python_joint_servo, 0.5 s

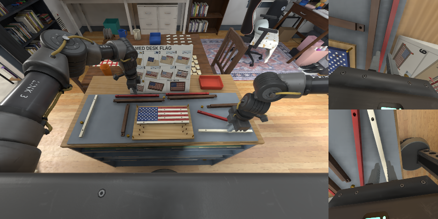R joints 96 53 -121 126 -66 -12 70, 390 -345 68, 0 0 -100, -100 1 0, 19. L joints 92 8 -123 56 -63 20 53, 648 184 69, 0 0 -100, 100 2 0, 19. Torso joints 796. Base. Head 0 56. Camera 121 0 639, 56 0 -83, 0 -100 0
right.servo_j([1.675, 0.922, -2.112, 2.194, -1.153, -0.207, 1.220])
right.gripper.move(0.019)
left.servo_j([1.612, 0.148, -2.154, 0.980, -1.096, 0.345, 0.924])
left.gripper.move(0.019)
torso.move(0.796)
base.move(0.000, 0.000, 0.000)
head.move(0.000, 0.980)

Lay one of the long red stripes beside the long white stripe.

right.servo_j([1.675, 0.919, -2.112, 2.193, -1.154, -0.207, 1.224])
left.servo_j([1.584, 0.138, -2.162, 0.950, -1.080, 0.341, 0.914])
